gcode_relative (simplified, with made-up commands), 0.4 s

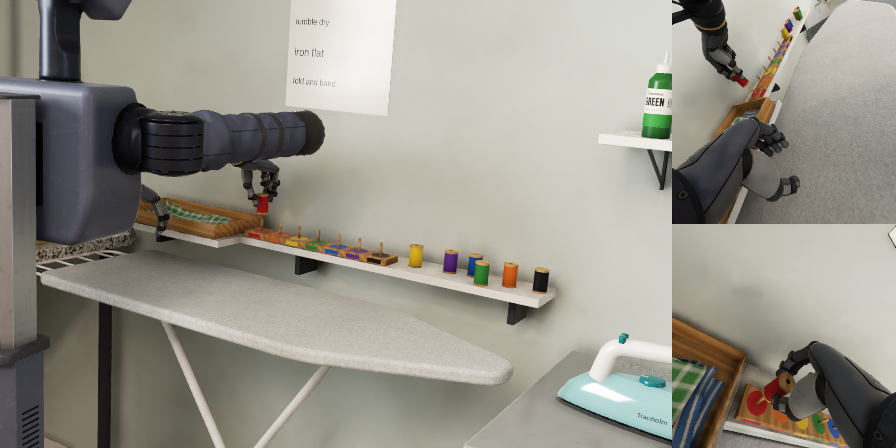R 680 -93 1069, 24 -9 -97, 90 -34 25, 24, tips 15 26 124, 23 65 125, 6 66 125, -10 43 56, -22 42 51. L 508 134 982, 5 -7 -100, -49 87 -9, 45, tips 15 -17 124, 21 -77 125, 4 -76 126, -13 -78 122, -28 -79 109. Base. Camera -1102 -988 1403, 92 35 -19, 37 -93 7

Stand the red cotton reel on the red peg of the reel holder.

T1 G91 G1 X1.1 Y-0.1 Z-1.7 A1.8 B2.6 C0.5 S9.5
T2 G91 G1 X0.0 Y0.0 Z0.0 A0.0 B0.0 C0.0 S44.8
